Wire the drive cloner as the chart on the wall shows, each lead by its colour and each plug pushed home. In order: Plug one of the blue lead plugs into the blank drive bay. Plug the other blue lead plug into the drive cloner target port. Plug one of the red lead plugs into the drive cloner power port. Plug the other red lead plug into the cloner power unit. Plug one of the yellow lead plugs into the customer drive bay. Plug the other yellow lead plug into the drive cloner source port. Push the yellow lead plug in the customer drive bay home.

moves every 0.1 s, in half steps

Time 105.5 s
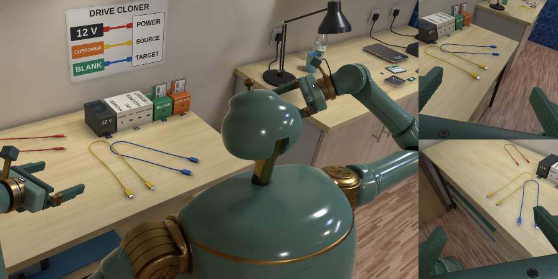C535 R561644505413550497490489599110e664657486 L435663439546532583587504450110e431708364

hold
B500501497
B501505489
B502511478
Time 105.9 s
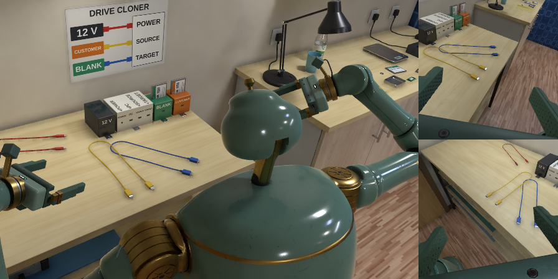C535 R561644505413550498491489599110e665657485 L435663440547532582586504449110e430708365

L498500499 B503517466
B504522455
B505527446
B506531437
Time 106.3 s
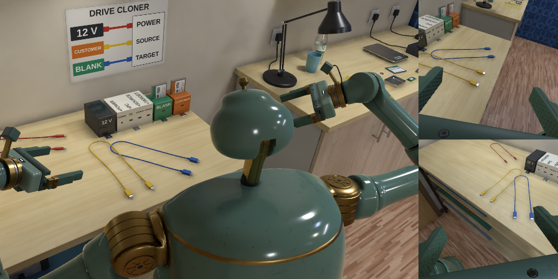C535 R567644500414550511506489599110e666657468 L432663454558533574578504437110e419708378

B507534430
B508536424
B509538420
B509540418
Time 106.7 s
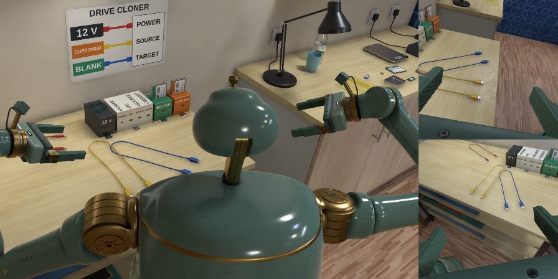C535 R574644491419550529527489596110e664657439 L432663476573532560562504422110e403708403

B509541417
R499498497 B509540418
B509538421
B508536426
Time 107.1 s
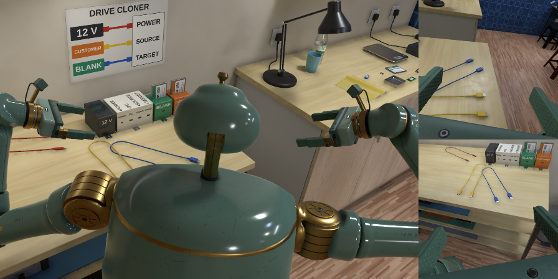C535 R578644480428550547549489587110e654657408 L437663498585532541542504409110e392708434

B507533432
B506529440
B505525449
B504520459
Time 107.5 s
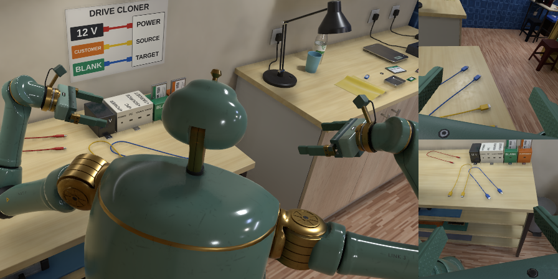C535 R580644472436550559562489577110e642657387 L444663513591532526527504404110e389708459

B502515469
B501509481
hold
hold
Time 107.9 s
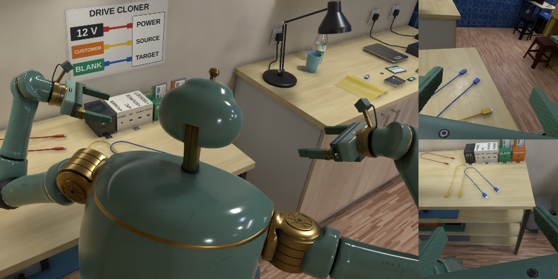C535 R581644469439550562566489574110e637657380 L446663516592532522522504403110e389708468

hold
hold
hold
hold
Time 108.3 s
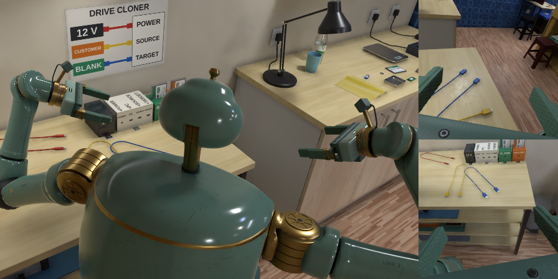C535 R581644469439550561566489574110e637657380 L446663516592532522522504403110e389708468

L504498500500502500500
L512498503500504500500
L519498506499508497500e508500518
L527498509499510497500e513500527
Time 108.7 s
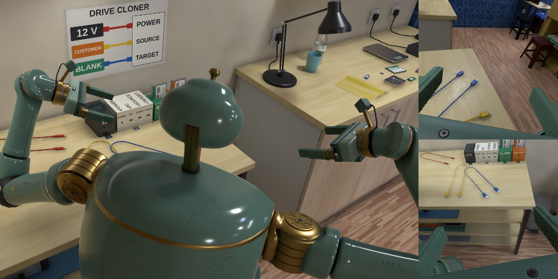C535 R581644469439550561566489574110e637657381 L449663517593532518518503402110e389707470

L534496512499514497500e517498533
L543494511501516498500e517494537
L551494512501518498500e520492542
L558494510500520500500e522488548
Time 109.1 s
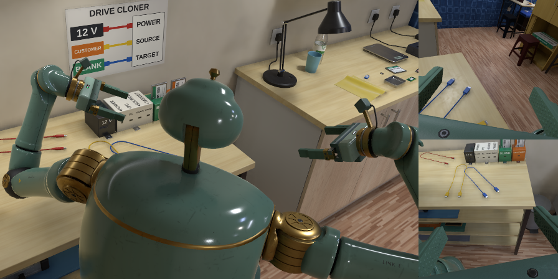C535 R581644469439550561566489574110e637657381 L459662520595531507506503400110e393706477

L565492511499522502500e525482551
L571492507499522504500e528478554
L573492506500522504500
L577494503501522507500
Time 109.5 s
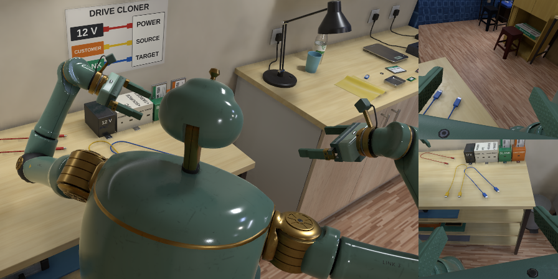C535 R581644469439550561566489574110e637657380 L474661522594534491490502401110e399701489

L577498501502522512500e530460555
L578500499503522514500e527452552
L574504498502520516500e526446549
L570508498503518519500e525442545
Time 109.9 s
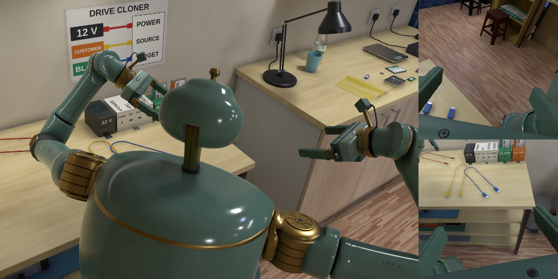C535 R581644469439550561566489574110e637657380 L490662521587545477474501404110e405691500

L565512500504514521500e523440539
L558516502506510522500e521436534
L549520502506508524500e519436529
L538524507507506525500e516434524
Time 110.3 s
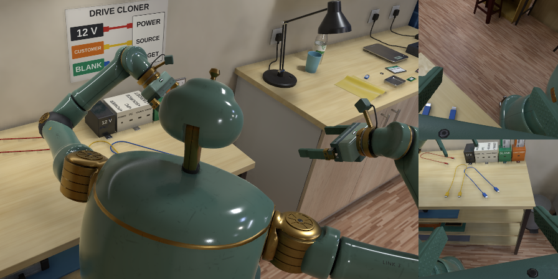C535 R581644469439550561566489574110e637657381 L501665522576559472466500406110e410678507

L528524511507502525500e512436518
L519524516507500525500e510438513
L511522520508498523500e510440508
L504522521509496521500e507444505
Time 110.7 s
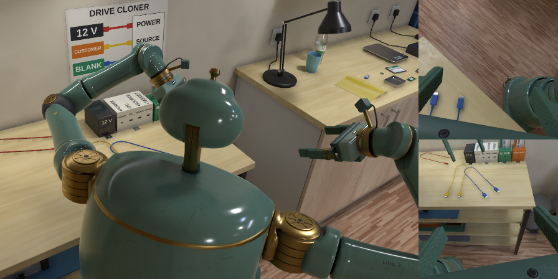C535 R581644469439550561566489574110e637657381 L505670525566571475465499406110e412666511

L500520522508494518500e504450501
L496516522508494518500e503456499
L491512522507494516500e501460496
L491510518506494513500e503472499
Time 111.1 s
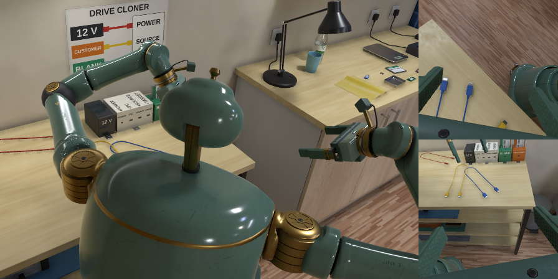C535 R581644469439550561566489574110e637657380 L505674529557580481469499405110e413656510

L490508513505496509500e501478498
L494506510504498506500e501482498
L495500507503498503500
hold
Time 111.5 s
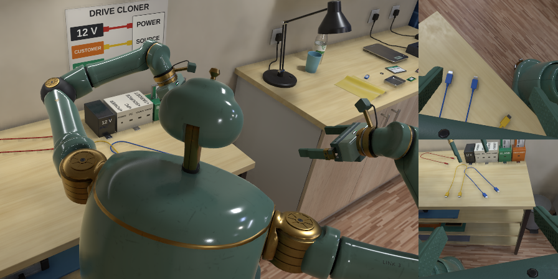C535 R581644469439550561566489574110e637657380 L504675532553583484471500404110e413653510

hold
hold
R500500500
R500508500e500506500 L500508500e502514505
R499522502e499516497 L502522501498500499500e503532510
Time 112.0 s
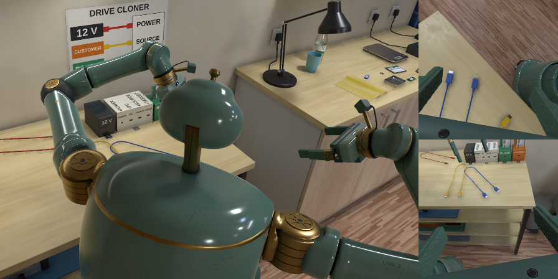C535 R581645469439550561566489574110e637657380 L504676532553583485472500404110e413653510

R501538503e498526495 L502540501497500501500e503550514
R503548503e491522484 L501550503e499556513
R502544501e490518481 L500546500e497550512
R498536499498500499500e492518488 L499536497e497544512
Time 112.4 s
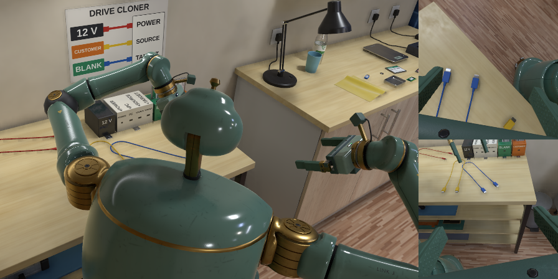C535 R581654470439550561566489574110e636662377 L504686532553583484472499404110e413664513

R498538499e492528493 L500538500e498548514
R500546500e490534492 L499546502e498556516
R500548500e489538489 L500550500e498560516
R500544500e490538492 L499544497498500499500e498558516
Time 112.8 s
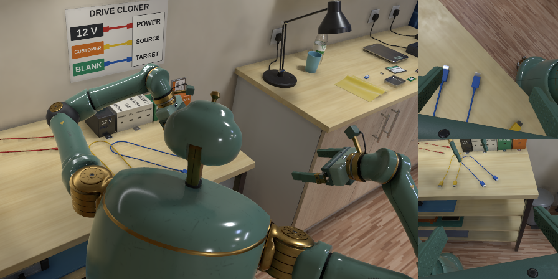C535 R581664470439551561566489574110e634668376 L504696533553583484472499404110e413675516

R498544499e490540494 L501544498e500556517
R499548497e488542491 L500546500e500558517
R499548497e488544491 L499546497e500558517
R499544497e490544494 L499544497e500558517
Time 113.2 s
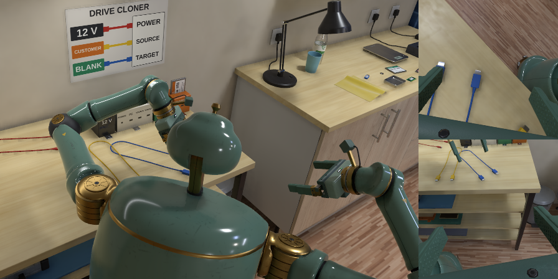C535 R581673470439551561566489574110e632677374 L504704533553583483472499404110e412687519

R499540497e491546496 L499538497e500554517
R500530496502500501500e493548501 L500530496502500501500e501550518
R499516493e496534500 L500516496e503534514
Re496514499 L500502496e502516505
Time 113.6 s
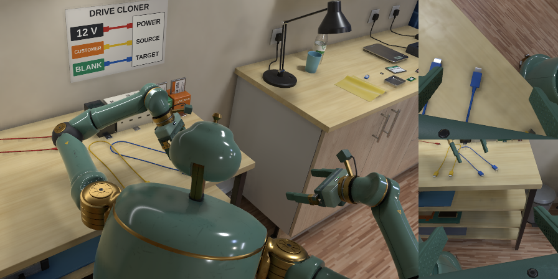C535 R581679470439550562566489574110e630686374 L504711532553584484472499404110e413697523

L499496497501502498500
L499500497
L500502500500500500500
hold
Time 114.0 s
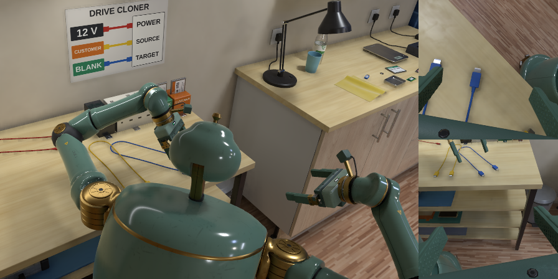C535 R581679469439550562566489574110e630686373 L504710532553583484471500404110e412697523

L502508501500500500460
L505524504500500500460
L512544509500500500460
L517564511500498500465
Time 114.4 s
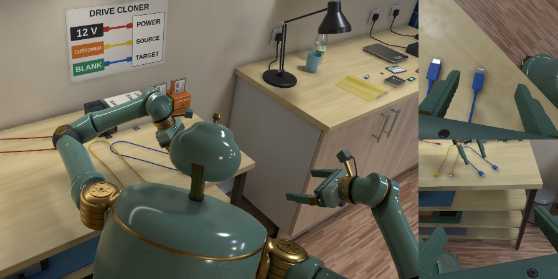C535 R581679469439550562566489574110e630686373 L505717533553583484471500404056e413700523

L517574511
L512568507500500500500
L507552505
L504534501
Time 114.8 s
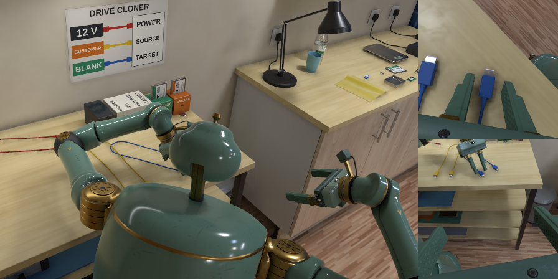C535 R581679469439550561566489574110e630686373 L508729535553583484472500404035e413706523

L500520500
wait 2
R498500499
hold
L498504499499500502465
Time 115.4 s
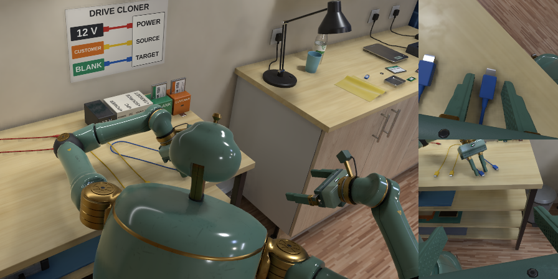C535 R581679469439550562566489574110e630686373 L508731535554583485472500404035e413707523

hold
hold
hold
L499498502499498502500
L498486510500490500500
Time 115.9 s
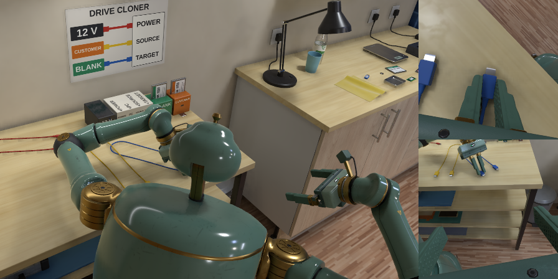C535 R581679469439550562566489574110e630686373 L508731535553583485472500404016e413707523

L496470522500482500500
L491450537500474500500
L491444550500468500500
L490456556500466500500
